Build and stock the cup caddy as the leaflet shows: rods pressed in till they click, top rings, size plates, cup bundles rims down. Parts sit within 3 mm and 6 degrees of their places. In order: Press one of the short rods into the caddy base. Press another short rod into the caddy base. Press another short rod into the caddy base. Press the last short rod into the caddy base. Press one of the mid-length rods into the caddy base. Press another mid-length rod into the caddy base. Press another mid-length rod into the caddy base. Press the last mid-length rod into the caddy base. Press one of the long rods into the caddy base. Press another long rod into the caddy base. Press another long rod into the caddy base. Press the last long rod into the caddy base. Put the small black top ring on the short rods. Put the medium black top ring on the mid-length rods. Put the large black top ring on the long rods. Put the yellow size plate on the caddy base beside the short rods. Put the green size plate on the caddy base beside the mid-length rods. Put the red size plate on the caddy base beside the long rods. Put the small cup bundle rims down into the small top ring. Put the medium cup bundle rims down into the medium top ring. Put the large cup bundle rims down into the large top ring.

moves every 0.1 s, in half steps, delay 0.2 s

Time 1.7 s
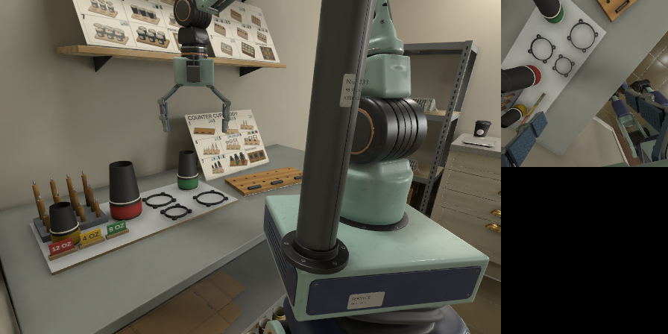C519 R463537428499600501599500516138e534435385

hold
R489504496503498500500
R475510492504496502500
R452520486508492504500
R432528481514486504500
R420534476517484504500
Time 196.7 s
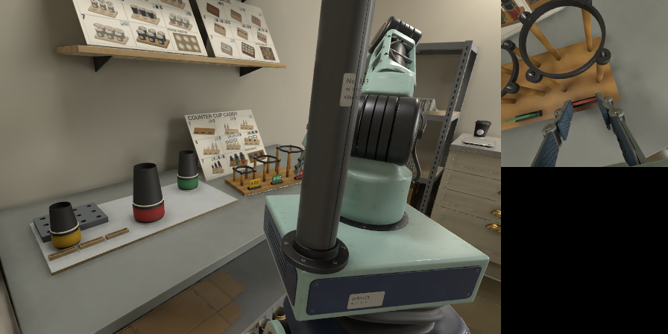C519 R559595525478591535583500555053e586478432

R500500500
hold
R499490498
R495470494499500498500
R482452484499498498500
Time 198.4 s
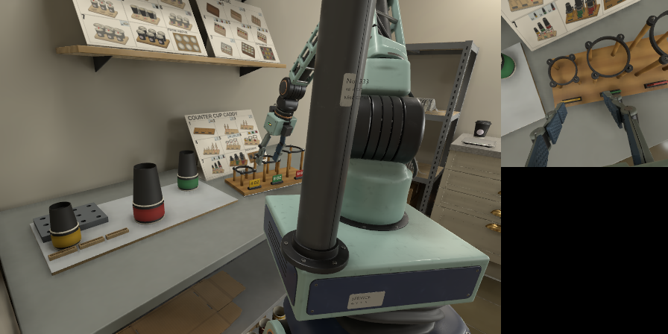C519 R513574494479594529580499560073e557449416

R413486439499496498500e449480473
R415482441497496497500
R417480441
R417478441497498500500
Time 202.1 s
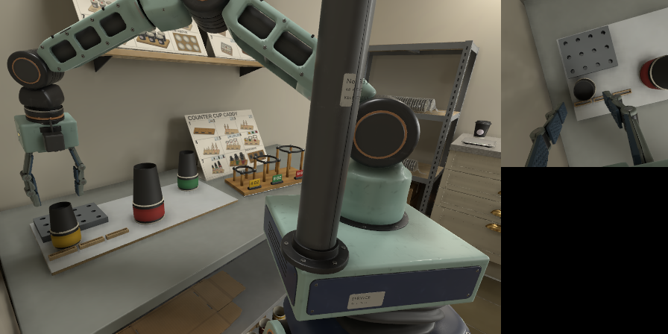C519 R387571395485598515569500572073e480471384

R492536509
R492532509
R492528506
R492524506
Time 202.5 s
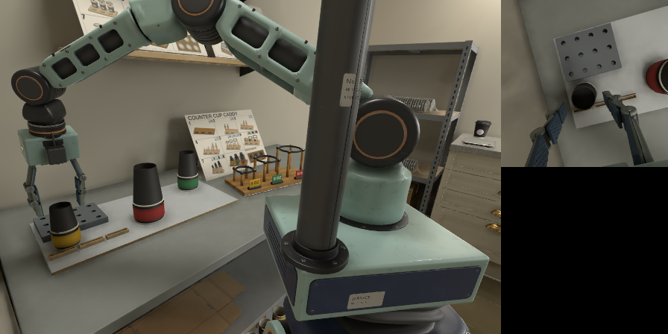C519 R386579397485598515569500572073e477476385

R497516503
R498504501
hold
R500500500500500500474
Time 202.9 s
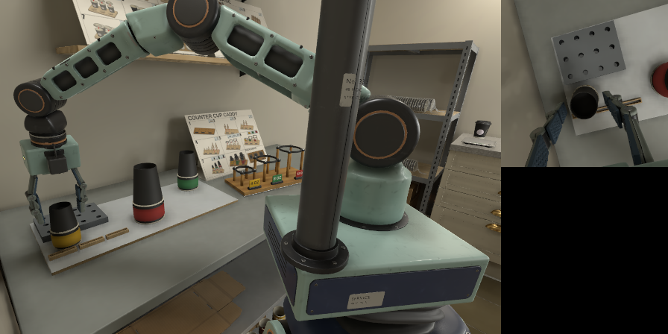C519 R384583398485598515569500572073e475479385

hold
R500500500
hold
hold
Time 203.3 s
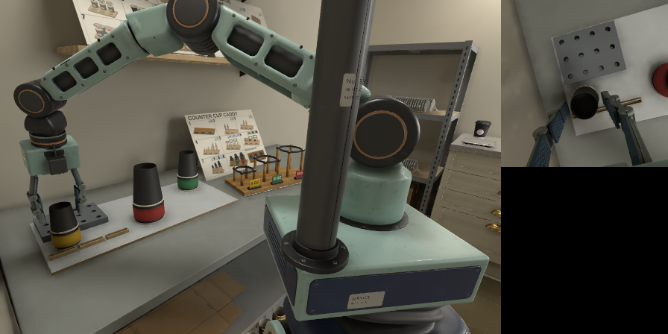C519 R384583398485598515569500572055e475479385

hold
R500496500
R501482502
R507468502
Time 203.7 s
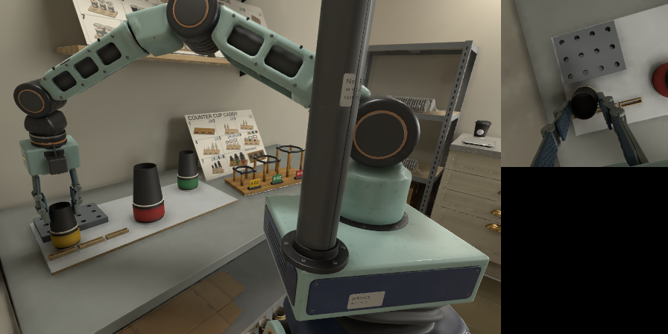C519 R384582398485598515569500572049e475479385

R532466504500502500500
R562472509
R584480516500504500500
R595486520
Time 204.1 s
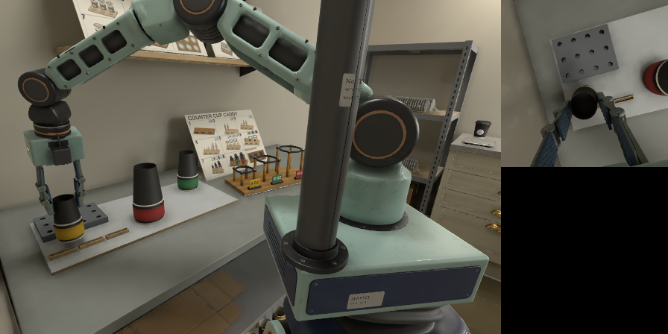C519 R391576399485598515570500572049e481470386

R602490522499504498500
R603490526499504498500
R601490531499504498500
R599492535500504497500
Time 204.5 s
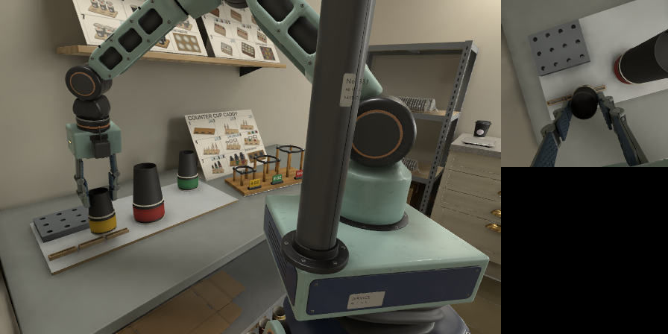C519 R412574404484598515572501570049e495455387

R596492540500504497500
R594494544499504498500
R589492551499506498500
R584492557
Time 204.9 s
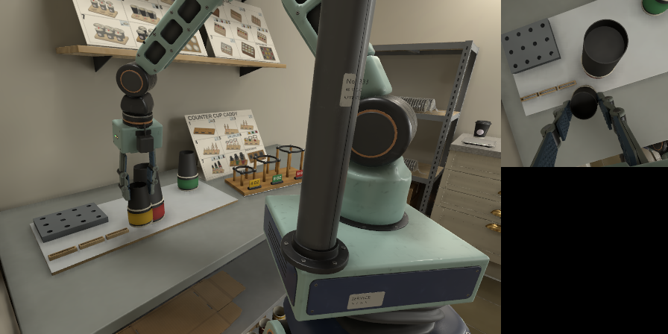C519 R433572413485598516574501568049e509446388

R578490565500504497500
R573490572500504497500e549490524
R567488580500504497500
R561490582499504498500
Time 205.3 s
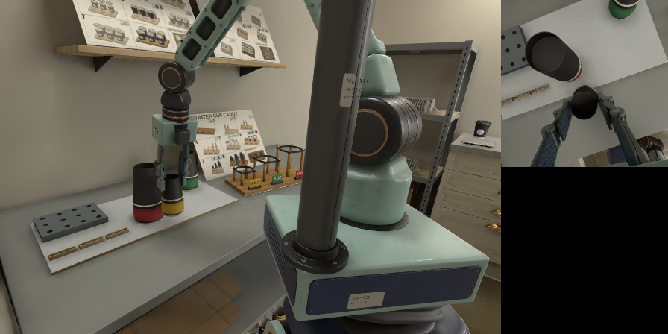C519 R451570427486598516576500565049e520441392

R555488585500504500500
R553488586500504500500
R550486588502504499500
R547484591502504499500
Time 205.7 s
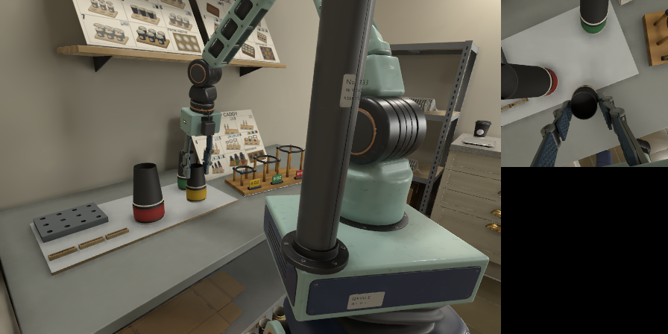C519 R463567446486598516578500563049e528441398

R546484589502504499500
R550484591500504500500
R549486590500504500500
R549486590502506499500
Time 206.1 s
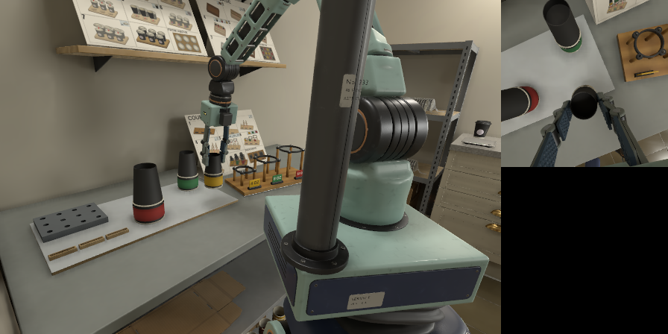C519 R474564466487598516579500561049e534444405

R547486591
R549490590500504500500
R550494591500504500500
R547496591503504500500
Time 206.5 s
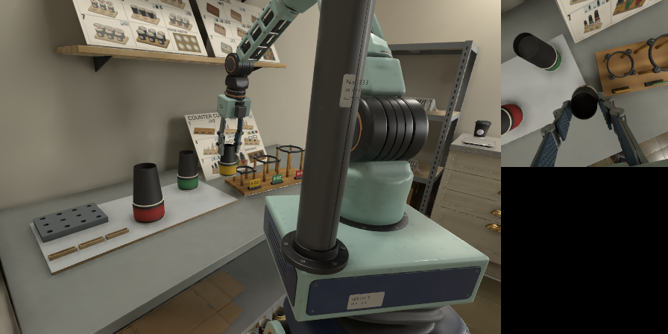C519 R484561486489598517581500558049e538449414

R543500586503504500500
R540504579502504499500
R531506560
R520506540
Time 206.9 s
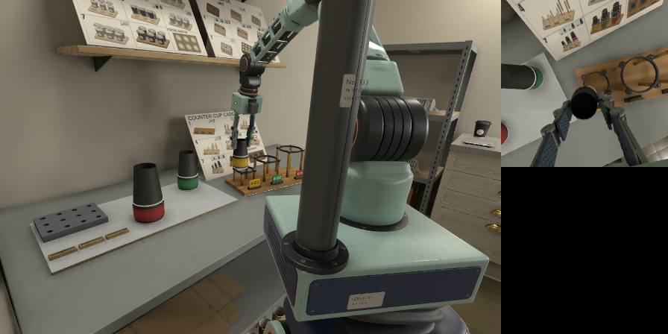C519 R494561504489598517583499556049e541456423

R510502518501502502500
R502500506
hold
R500500500502500499500
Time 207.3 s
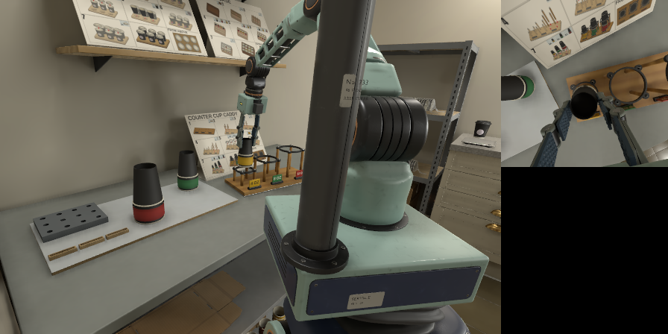C519 R497562510489598517584500555049e542460426

R500500500
R499502498
R497512500
R497526500
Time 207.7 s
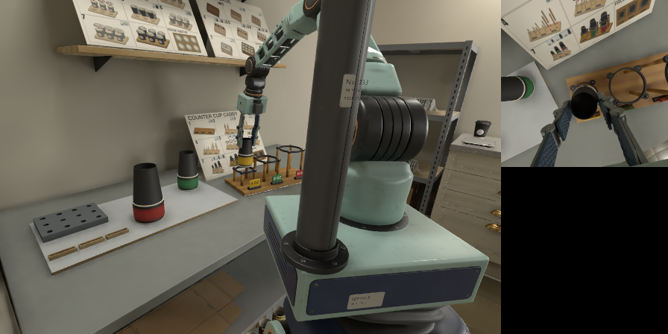C519 R497562510490598518584499555049e542459426

R498534501
R500536500
R500542500
R500546500
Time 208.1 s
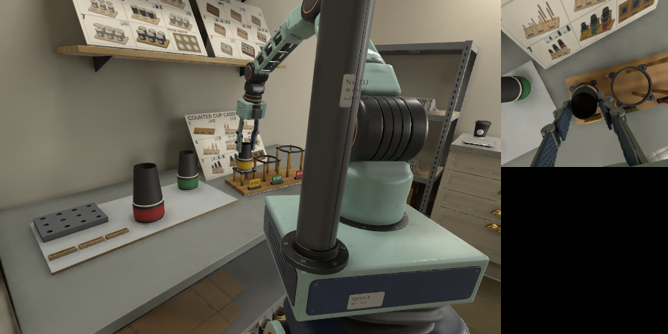C519 R496568510490598518584499555049e541462428

R499544498
R500534500
R500518500
hold
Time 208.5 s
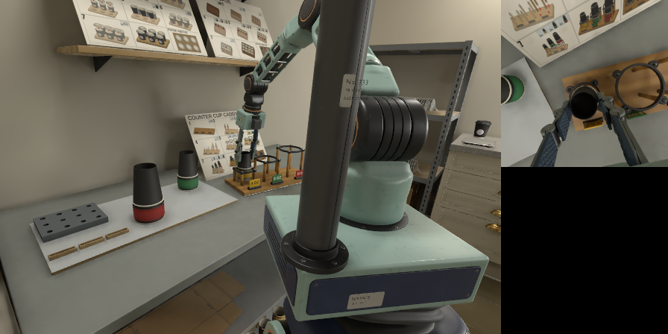C519 R496577510490598518584499555049e540466431

hold
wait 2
R502504499
R502508499
R500510500
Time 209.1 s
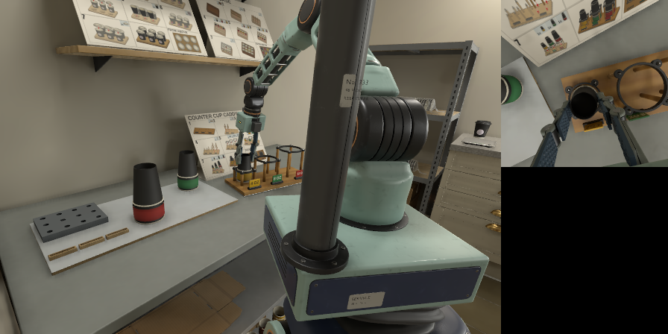C519 R496578510490598518584499555049e540466431

R500510500
hold
R500502500
hold
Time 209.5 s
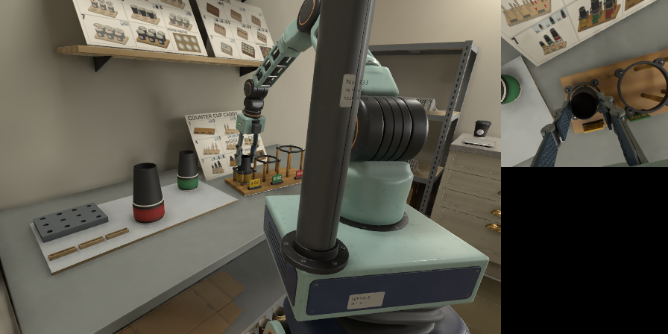C519 R496580510490598518584499555049e540466431

hold
R500502500500500500524
hold
hold
hold
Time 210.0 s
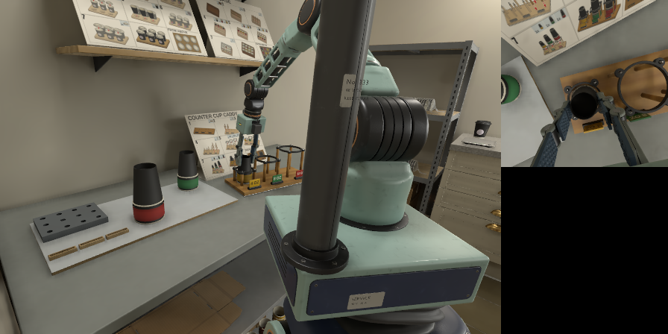C519 R496580510489598518584499555056e540467431

hold
hold
R495492507
R488478517501496502500
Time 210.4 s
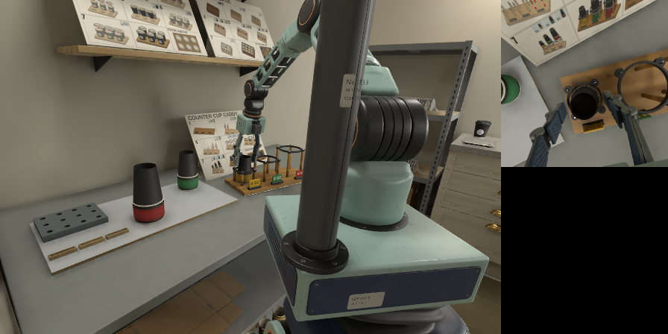C519 R496580510489598518584499555074e540467431

R471462524503494503500
R451448522503492503500
R427446506503490503500
R413456484504490502500
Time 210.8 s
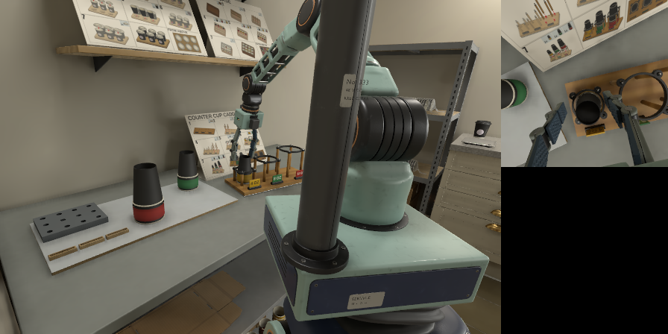C519 R490572514487597519581500558074e538467432

R408468467505490503510
R408476455504490505500e472486482
R411482452503490503500e473488483
R409484451504488505500
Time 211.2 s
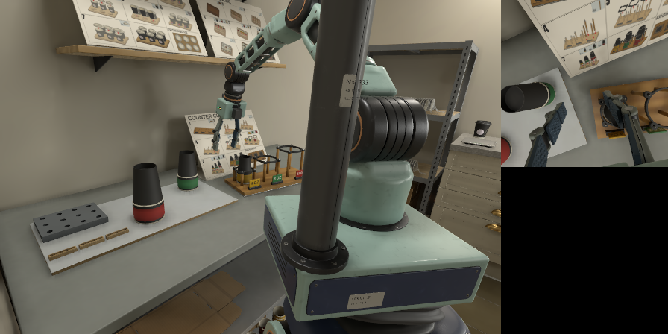C519 R471565508483597520577500564082e531465428

R409486451504488505500
R415486451503490503500
R427486459503492503500
R450490471
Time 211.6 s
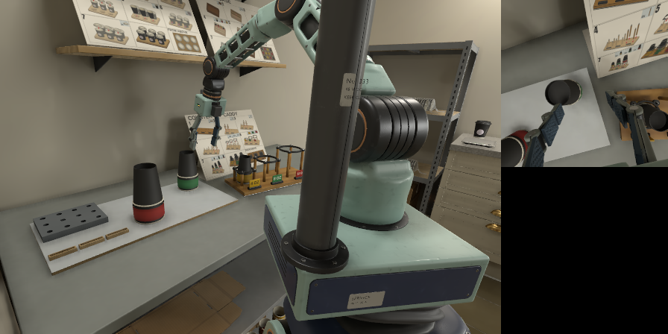C519 R452562497479596521571500570084e524463424

R473496483501498502500
hold
R497500500
hold
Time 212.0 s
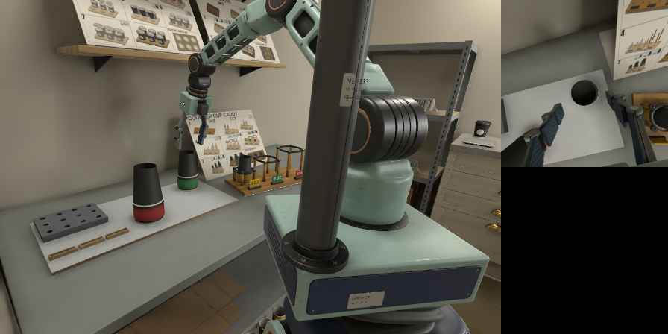C519 R444560492478595522569500572084e520462422

R500500500
R498508501
R497522505
R495534509
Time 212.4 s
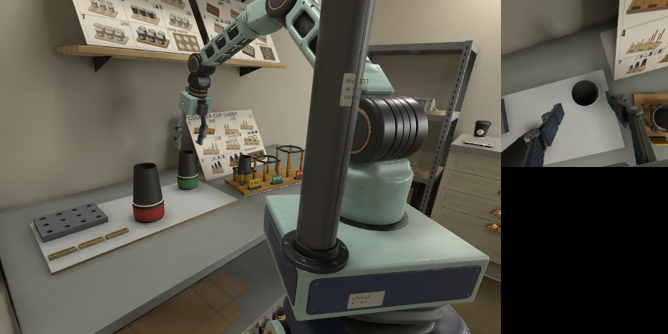C519 R444561493478595522569500572084e520463422

R493534511
R494532508501500502500
R494532508
R494530508
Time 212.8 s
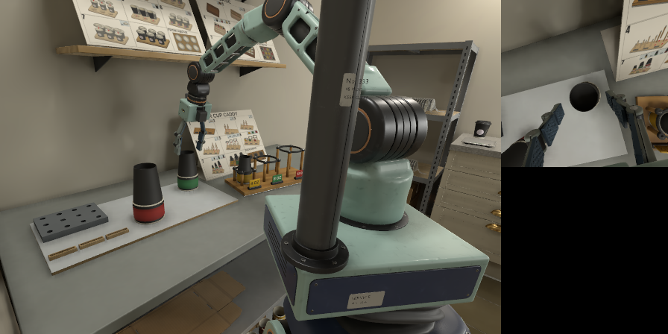C519 R443568495477595522569500572084e518467425

R492526506
R495520504
hold
hold
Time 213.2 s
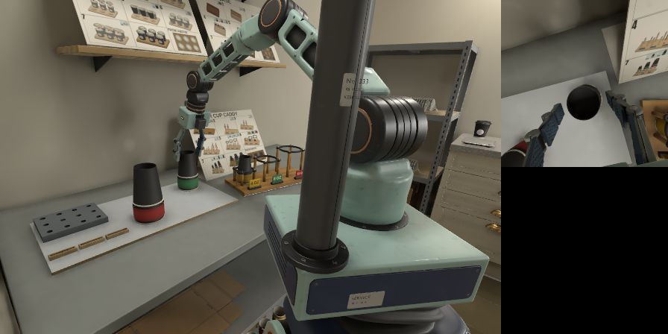C519 R441574496477595522569500572084e516471427

R499500498500500500474
hold
hold
hold
hold
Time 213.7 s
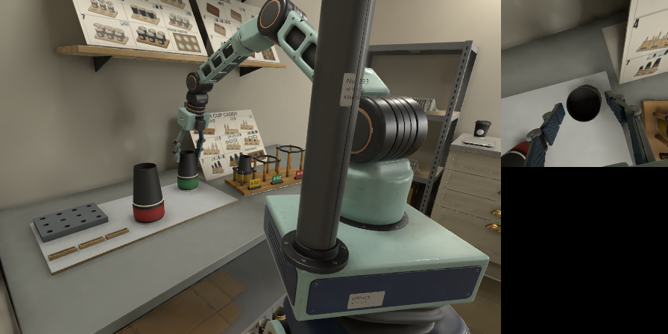C519 R441574496477595522569500572070e516471427

R500500500
R500496500
R501480502
R504460505
